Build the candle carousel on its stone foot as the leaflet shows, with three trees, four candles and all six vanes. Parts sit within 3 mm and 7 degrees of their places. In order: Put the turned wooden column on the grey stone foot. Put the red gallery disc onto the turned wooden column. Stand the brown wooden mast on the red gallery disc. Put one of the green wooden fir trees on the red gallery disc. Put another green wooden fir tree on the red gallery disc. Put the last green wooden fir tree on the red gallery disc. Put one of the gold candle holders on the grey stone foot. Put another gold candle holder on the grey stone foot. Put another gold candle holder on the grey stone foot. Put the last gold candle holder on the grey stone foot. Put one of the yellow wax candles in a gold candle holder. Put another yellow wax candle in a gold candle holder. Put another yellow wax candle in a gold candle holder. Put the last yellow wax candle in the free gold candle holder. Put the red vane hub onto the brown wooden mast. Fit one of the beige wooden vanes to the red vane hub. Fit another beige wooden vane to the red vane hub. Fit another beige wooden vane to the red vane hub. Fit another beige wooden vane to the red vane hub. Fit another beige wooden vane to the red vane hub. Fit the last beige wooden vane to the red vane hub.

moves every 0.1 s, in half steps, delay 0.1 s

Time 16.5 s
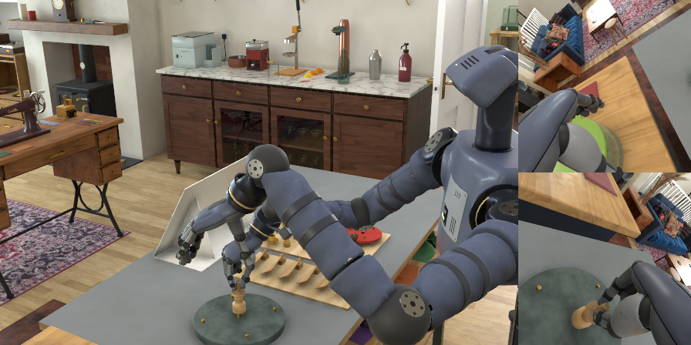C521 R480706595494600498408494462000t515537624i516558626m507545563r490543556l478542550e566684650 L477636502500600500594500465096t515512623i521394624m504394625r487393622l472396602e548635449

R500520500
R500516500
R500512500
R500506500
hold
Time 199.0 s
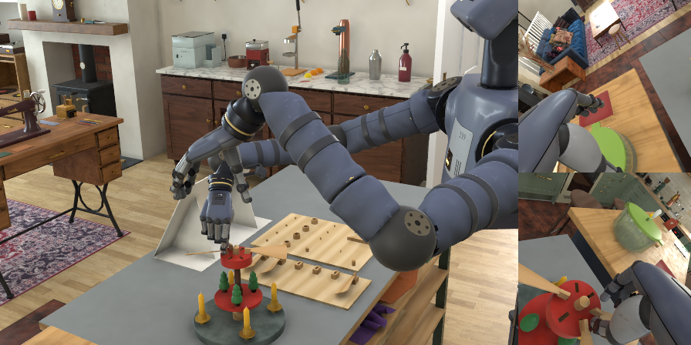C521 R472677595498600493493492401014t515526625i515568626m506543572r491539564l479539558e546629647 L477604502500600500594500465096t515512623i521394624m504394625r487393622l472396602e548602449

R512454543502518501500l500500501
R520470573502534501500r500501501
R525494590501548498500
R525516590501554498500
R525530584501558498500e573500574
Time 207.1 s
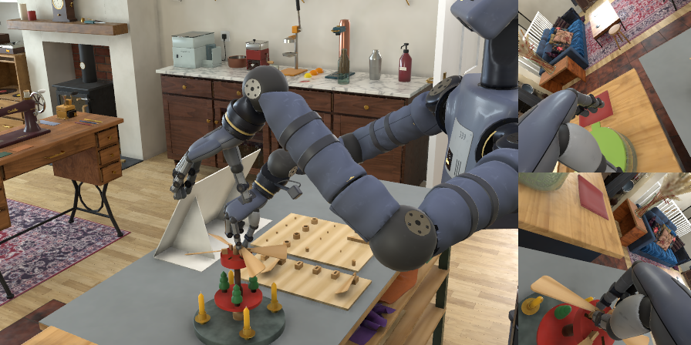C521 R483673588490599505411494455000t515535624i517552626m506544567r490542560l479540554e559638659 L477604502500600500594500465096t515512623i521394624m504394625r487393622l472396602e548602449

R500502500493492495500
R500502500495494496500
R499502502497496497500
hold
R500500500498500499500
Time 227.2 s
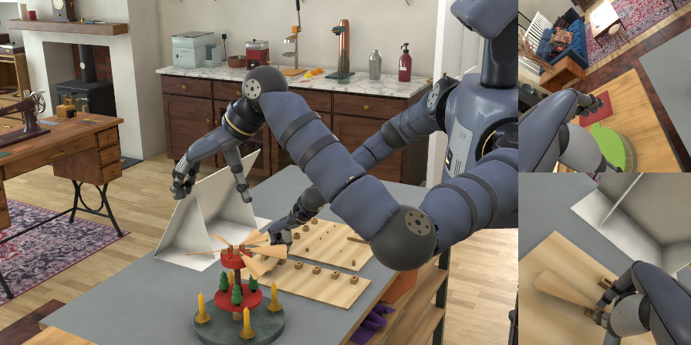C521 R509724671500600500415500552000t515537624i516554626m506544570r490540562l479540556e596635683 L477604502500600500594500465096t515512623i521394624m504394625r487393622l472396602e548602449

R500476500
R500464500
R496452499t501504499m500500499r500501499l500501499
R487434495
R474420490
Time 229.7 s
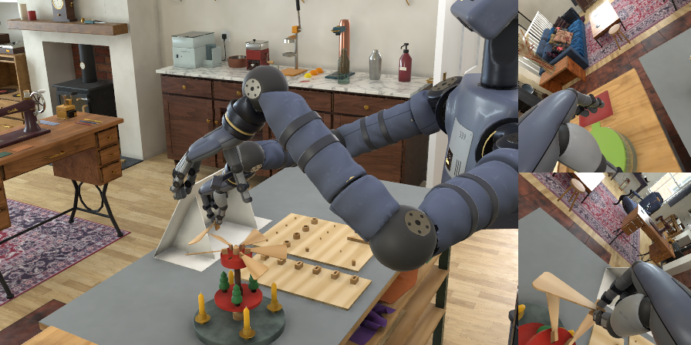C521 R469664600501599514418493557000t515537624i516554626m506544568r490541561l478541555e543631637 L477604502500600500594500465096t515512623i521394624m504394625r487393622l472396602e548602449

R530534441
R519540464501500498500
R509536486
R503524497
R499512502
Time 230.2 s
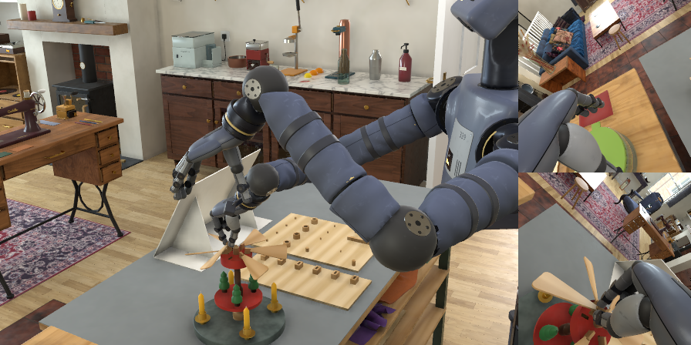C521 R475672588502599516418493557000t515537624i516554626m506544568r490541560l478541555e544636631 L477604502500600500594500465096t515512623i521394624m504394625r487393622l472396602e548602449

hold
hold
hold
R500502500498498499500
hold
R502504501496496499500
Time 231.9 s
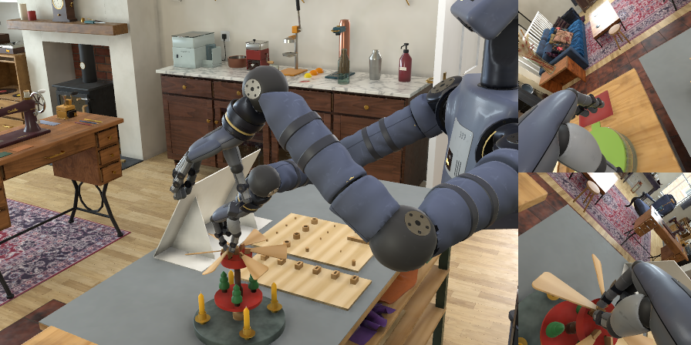C521 R475675588503599510414497552000t515537624i516554626m506544568r490541560l478541555e545637634 L477604502500600500594500465096t515512623i521394624m504394625r487393622l472396602e548602449

R499504496
R501504498
R501506503497500501500
R504510506490500505500
R505512508484500509500
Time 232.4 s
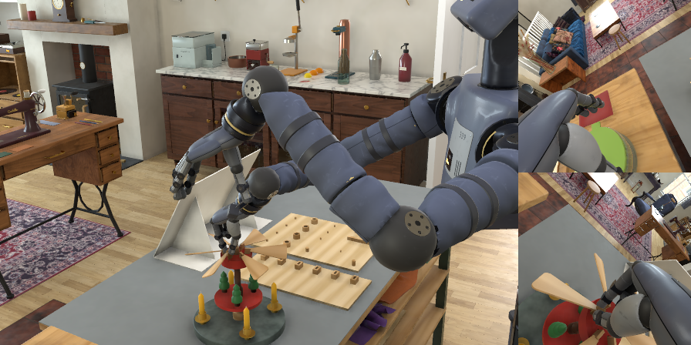C521 R475676588502600509415497552000t515537624i516554626m506544568r490541560l478541555e546638634 L477604501500600500594500465096t515512623i521394624m504394625r487393622l472396602e548602449

R505514510483500511500
R504514508486500510500e519510528
R503510503492500505500
hold
hold
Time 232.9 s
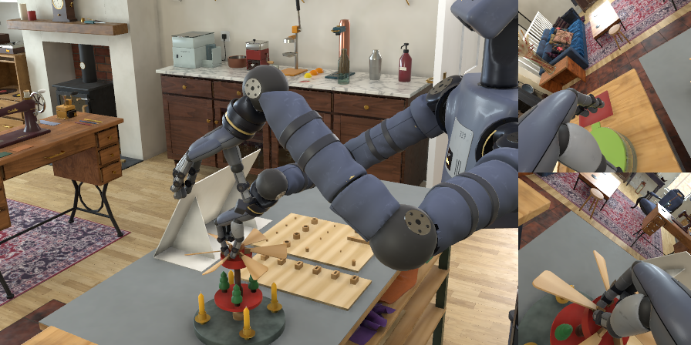C521 R476679589495600497415497552000t515537624i516554626m506544568r490541560l478541555e550641640 L477604502500600500594500465096t515512623i521394624m504394625r487393622l472396602e548602449

hold
hold
R499500502t500503499i500497499
R499498502t500501500i500499500
R500498500t500499500i500501500
Rt500498500i500502500
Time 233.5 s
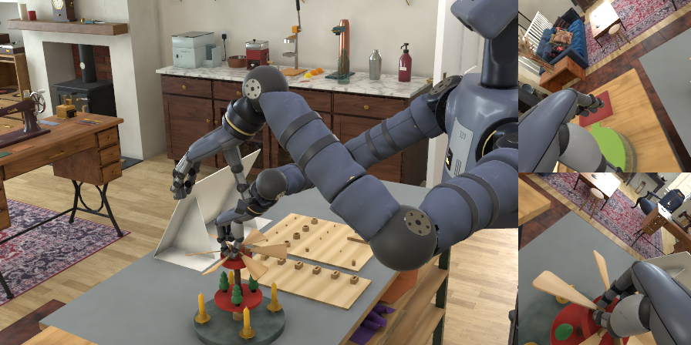C521 R476679589495600497415497552000t515537625i516555626m506544568r490541560l478541555e550641640 L477604502500600500594500465096t515512623i521394624m504394625r487393622l472396602e548602449

Rt500496500i499503500
Rt500495500i499505500
Ri499507500m500500502r500500502l500500502
Rm500501503r500500503
Rm500501504r500501503
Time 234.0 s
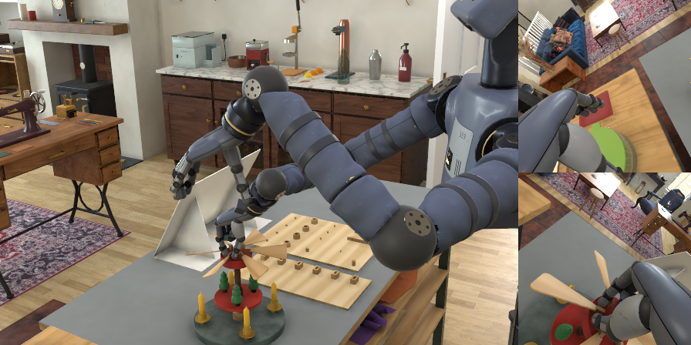C521 R476679589495600497415497552006t515531625i515560626m506544569r490541561l478541556e550641640 L477604502500600500594500465096t515512623i521394624m504394625r487393622l472396602e548602449

R500498500m500500502r500500502l500500502
R500490500m500500502r500500502
R500478500m500500502
R501462503r500499501l500499501
R505448510r500499501
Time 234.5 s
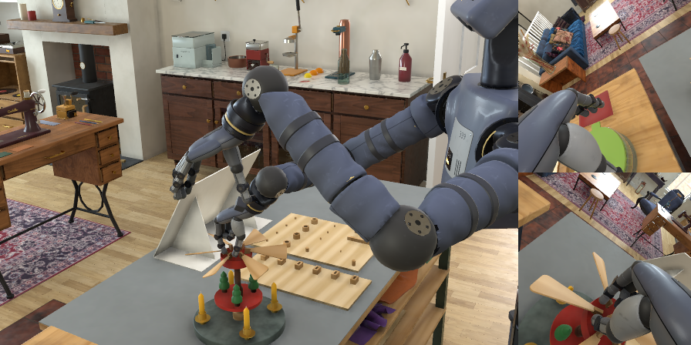C521 R476676589495600498415497552008t515531625i515563626m506544573r490541565l478540558e550640640 L477604502500600500594500465096t515512623i521394624m504394625r487393622l472396602e548602449

R513440535501494498500m500499501r500499501l501499501
R519440558501490498500
R527446578501486498500e526472580
R531454590501484498500e537470590
R533462595501482496500
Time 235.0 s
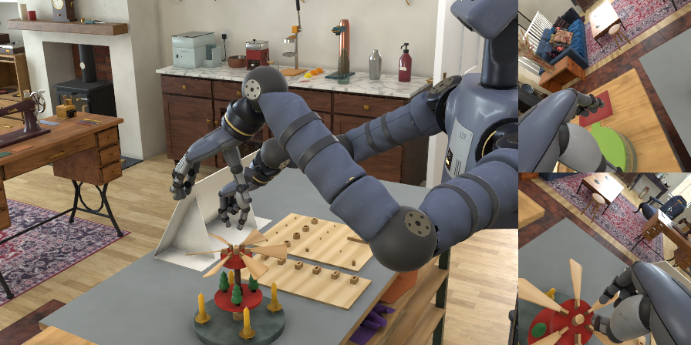C521 R481661602496600498411497545007t515531625i515563626m506543574r490540566l479539560e555634657 L477604501500600500594500465096t515512623i521394624m504394625r487393622l472396602e548602449

R534466593501482496500
R534470593501482496500
R535474596501484496500
R535478598501484498500
R533482597503484499500
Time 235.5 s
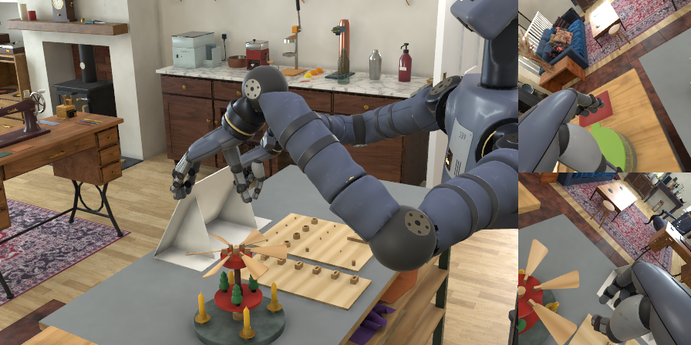C521 R490653628499600499405499531007t515531625i515563626m506543574r490540566l479539560e572625678 L477604502500600500594500465096t515512623i521394624m504394625r487393622l472396602e548602449

R531492590503484499500
R529500579501486498500e571454549
R523514559501492498500e555462535
R515522542501496498500
R507524522
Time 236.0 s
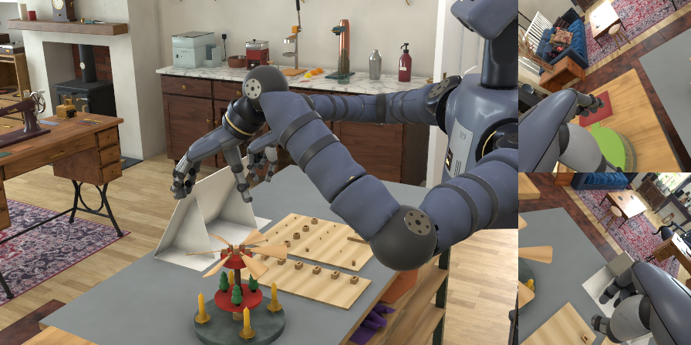C521 R498653648500600500402500519007t515531625i515563626m506543574r490540566l479539560e589616689 L477604502500600500594500465096t515512623i521394624m504394625r487393622l472396602e547602449

R501518509
R501512503
hold
hold
hold
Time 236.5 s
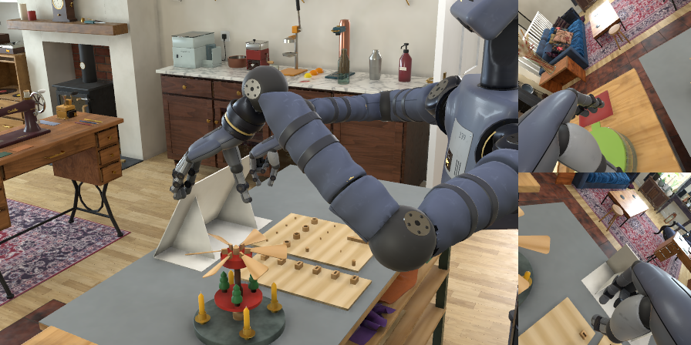C521 R498657650500600500402500519007t515531625i515563626m506543574r490540566l479539560e590616690 L477604502500600500594500465096t515512623i521394624m504394625r487393622l472396602e547602449

hold
hold
hold
hold
hold
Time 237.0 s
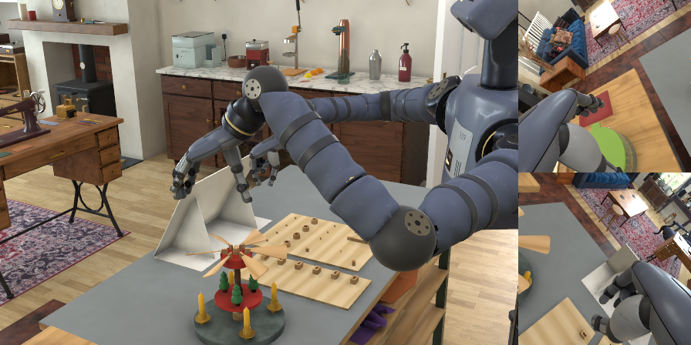C521 R498657650500600500402500519007t515531625i515563626m506543574r490540566l479539560e590616690 L477604502500600500594500465096t515512623i521394624m504394625r487393622l472396602e547602449

hold
hold
hold
hold
hold
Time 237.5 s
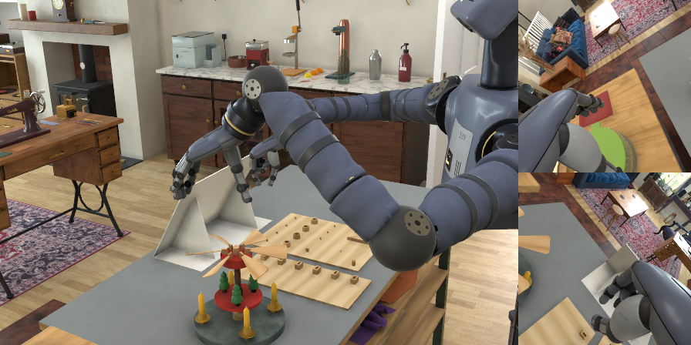C521 R498657650500600500402500519007t515531625i515563626m506543574r490540566l479539560e590616690 L477604502500600500594500465096t515512623i521394624m504394625r487393622l472396602e547602449

done
